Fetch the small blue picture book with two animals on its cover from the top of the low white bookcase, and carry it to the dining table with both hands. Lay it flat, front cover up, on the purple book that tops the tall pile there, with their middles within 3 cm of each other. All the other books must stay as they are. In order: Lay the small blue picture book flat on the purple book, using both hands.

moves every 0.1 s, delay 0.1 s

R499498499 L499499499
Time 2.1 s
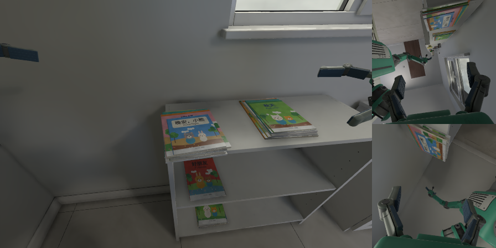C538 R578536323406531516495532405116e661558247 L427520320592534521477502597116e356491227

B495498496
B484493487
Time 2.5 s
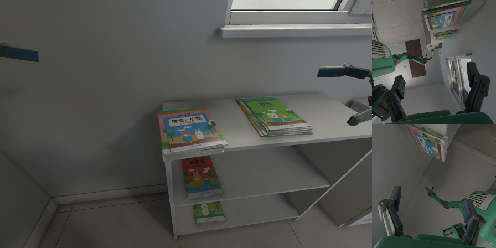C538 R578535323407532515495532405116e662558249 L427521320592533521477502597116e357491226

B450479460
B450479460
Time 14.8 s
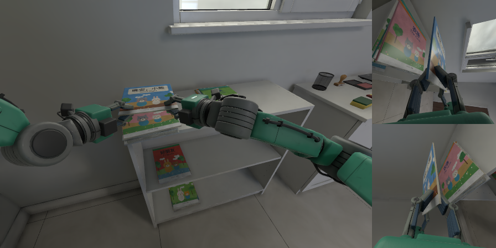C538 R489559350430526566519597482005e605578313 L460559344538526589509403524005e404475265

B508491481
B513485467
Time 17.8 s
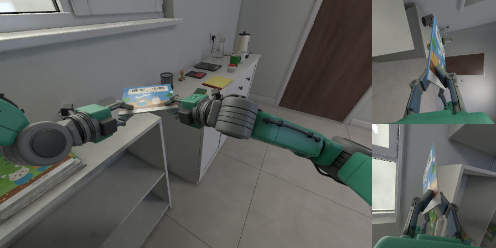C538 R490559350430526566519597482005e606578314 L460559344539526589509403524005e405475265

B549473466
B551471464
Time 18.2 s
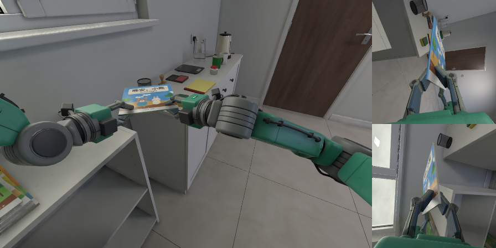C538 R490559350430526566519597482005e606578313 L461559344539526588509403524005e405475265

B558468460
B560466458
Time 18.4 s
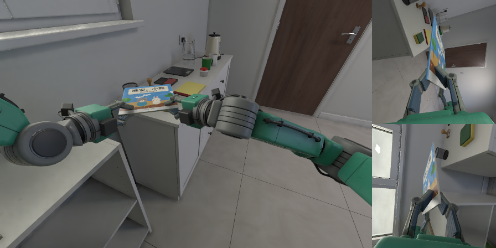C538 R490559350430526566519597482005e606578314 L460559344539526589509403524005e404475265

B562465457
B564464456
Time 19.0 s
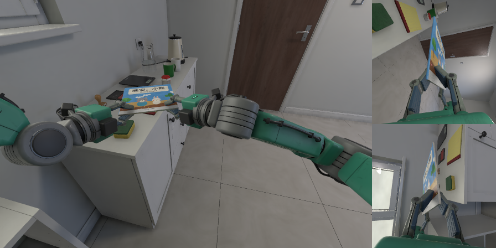C538 R490559350430526566519597482005e606578313 L461560344539526588509403524005e405475265

B569461452
B569460452
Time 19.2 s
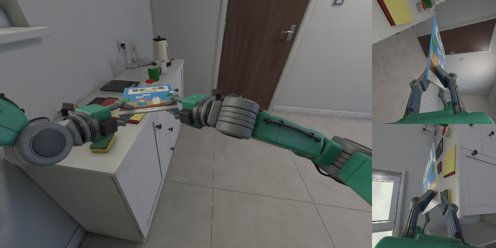C538 R490559350429526566519597482005e606578313 L461559344539526588509403524005e405475265

B570460452
B570460452
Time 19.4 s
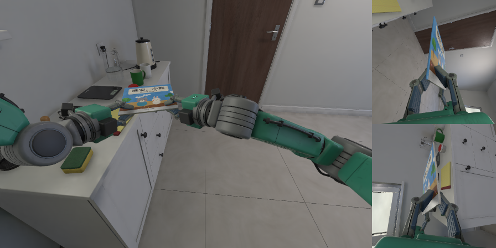C538 R490559350430526566519597482005e606578313 L461560344539526588509403524005e405475265

B570460451
B570460451
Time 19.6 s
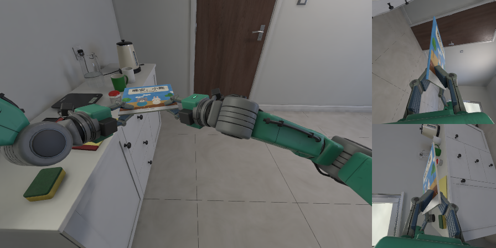C538 R490559350430526566519597482005e609578315 L461559344539526588509403524005e407475271

B570461452
B569461452
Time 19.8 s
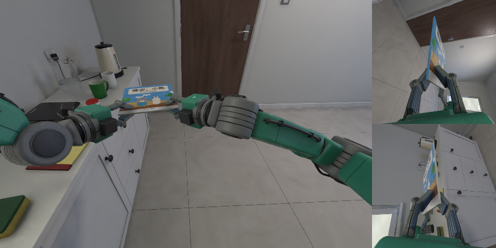C538 R490559350429526566519597482005e606578313 L461559344539526588509403524005e405475265

B568461453
R501498498501500500500 B567461453
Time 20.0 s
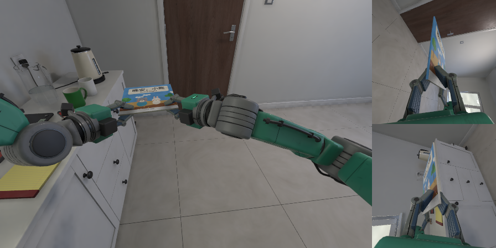C538 R490559350429526566519597482005e606578313 L460560344539526588509403524005e404475265

B567462454
B565463455
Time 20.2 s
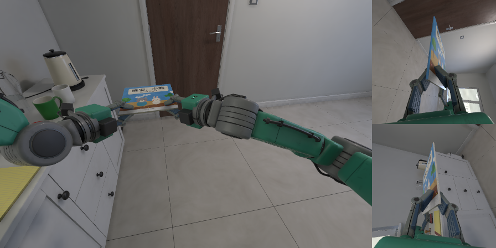C538 R490559350429525566519597483005e606578313 L460559344539526589509403524005e405475265

B564464456
B562465457
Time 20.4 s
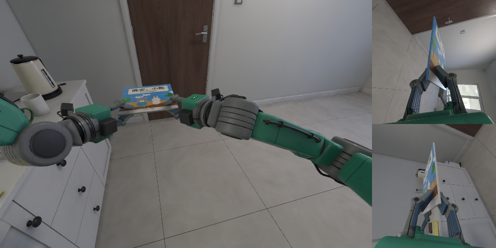C538 R489559350429525566518597483005e606578313 L460559344539526588510403524005e404475265

B561466458
B559467459
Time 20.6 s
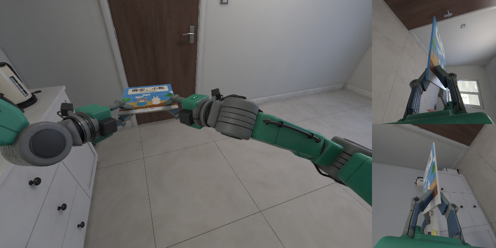C538 R489559350429525566518597483005e606578313 L460559344539526588510403524005e404475264

B557468460
B554470462
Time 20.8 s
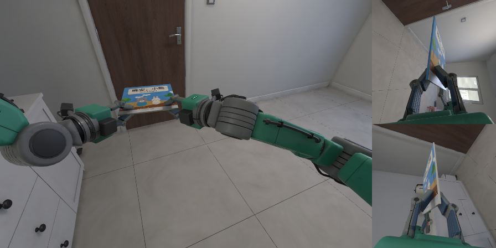C538 R489559350429525566518597483005e606578313 L460559344539526588510403524005e404475265

B552471464
B550473466
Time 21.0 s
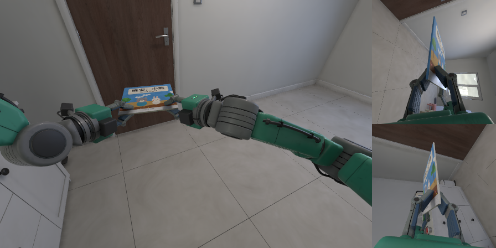C538 R489559350429525566518597483005e606578313 L460559344539526588510403524005e404475264

B547474468
B544476470
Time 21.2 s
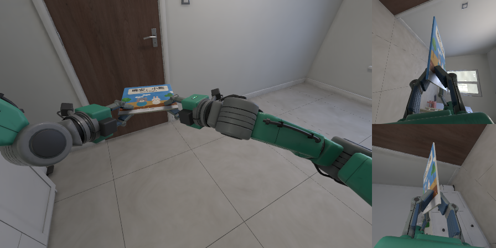C538 R489559350429525566518597483005e605578313 L460559344539526588510403524005e404475265

B541477472
B539479473
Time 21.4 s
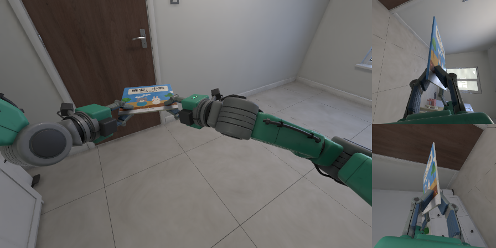C538 R489559350429525566518597483005e605578313 L460560344539526588510403524005e404475264

B535481475
B532483478
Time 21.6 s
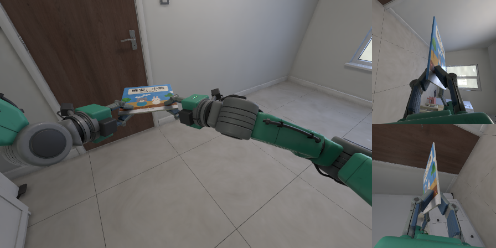C538 R489559350429525566518597483005e605578313 L460559344539526588510403524005e404475265

B529484481
B526486483
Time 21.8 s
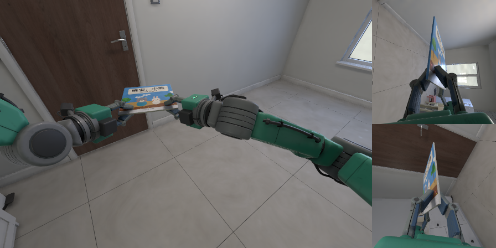C538 R489559350429525566518597483005e605578313 L460559344539526588510403524005e404475264

B522488485
B518491487
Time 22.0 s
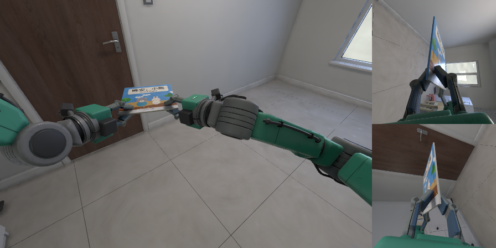C538 R489559350429525566518597483005e606578313 L460559344539526588510403524005e404475266

B514493490
B511494492
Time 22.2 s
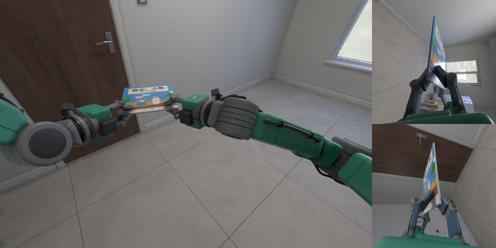C538 R489559350429525566518597483005e605578313 L460559344539526588510403524005e403475264

B508496495
B504498497
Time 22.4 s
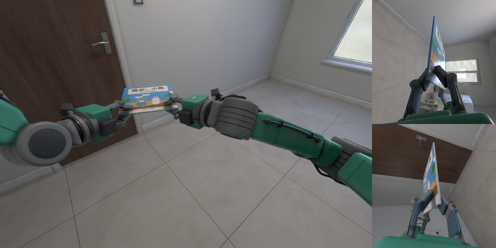C538 R489559350429525566518597483005e605578313 L460559344539526588510403524005e404475265

B502499498
B503499494
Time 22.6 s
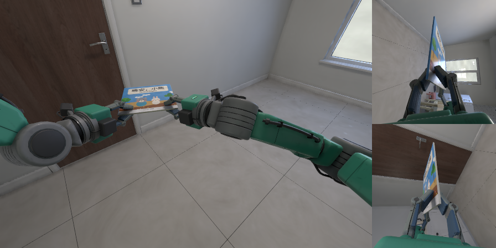C538 R489559350429525566518597483005e605578313 L460559344539526588510403524005e403475264

B507498488
B511497481
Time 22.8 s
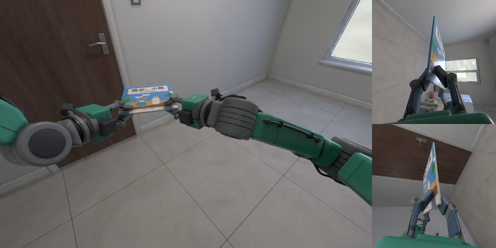C538 R489559350429525566518597483005e605578314 L460559344539526589510403524005e404475265

B515496474
B518495467
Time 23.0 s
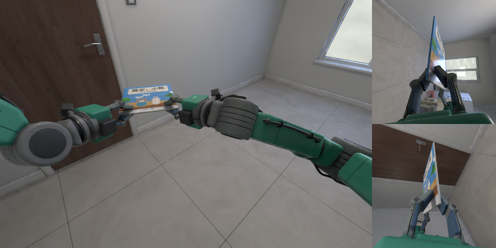C538 R489559350429525566518597483005e606578314 L460559344539526588510403524005e404475265

B521494461
B524492455
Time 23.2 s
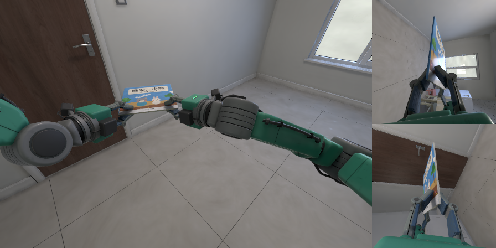C538 R489559350429525566518597483005e606578313 L460559344539526588510403524005e404475265

B528491449
B531490444
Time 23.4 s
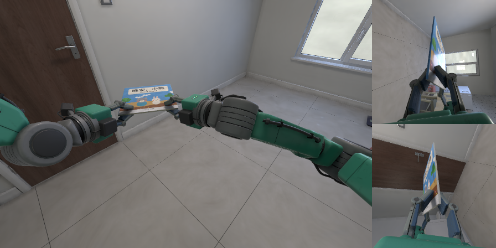C538 R489559350429525566518597483005e608578313 L460559344539526589509403524005e405475269

B534490439
B536489434
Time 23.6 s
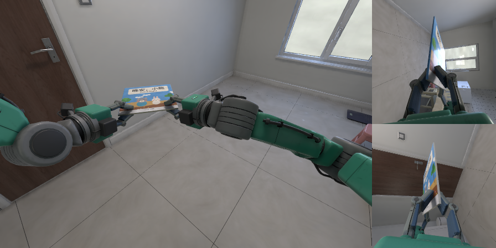C538 R489559350429525566518597483005e606578313 L460559344539526588510403524005e404475265

B538488430
B541486426
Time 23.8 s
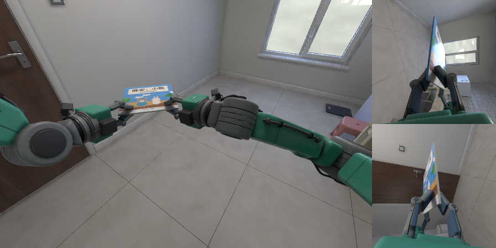C538 R489559350429525566518597483005e606578313 L460559344539526588509403524005e404475265

B543485422
B544485419
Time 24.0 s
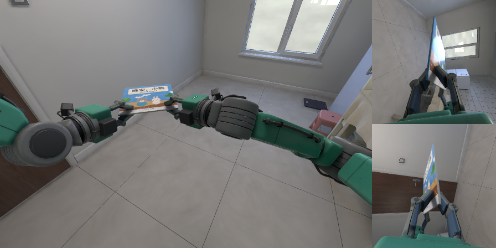C538 R490559350429525566518597483005e606578314 L460559344539526589509403524005e405475265

B545484416
B547484413
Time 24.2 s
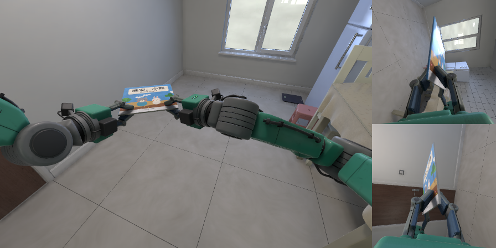C538 R490559350429525566518597483005e606578313 L461560344539526588509403524005e405475265

B548484412
B549484410
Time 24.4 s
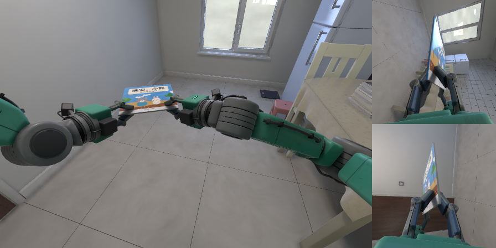C538 R490559350429525566518597483005e609578313 L461559344539526588510403524005e406475271

B549483410
B549483410
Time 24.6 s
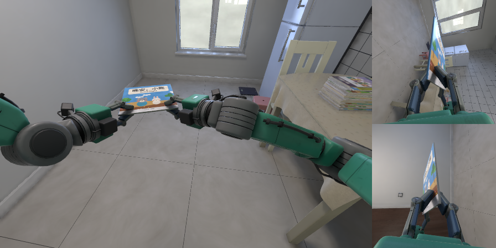C538 R490559350429525566518597483005e606578313 L461560344539526588509403524005e405475265

B549482410
B549483411
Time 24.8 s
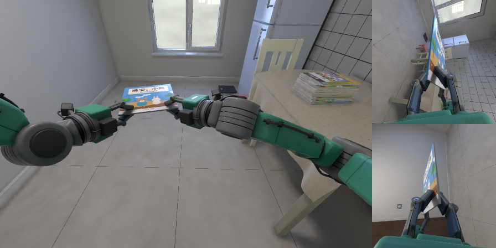C538 R490559350429525566518597483005e606578313 L461559344539526588509403524005e405475265

B548483412
B547484413
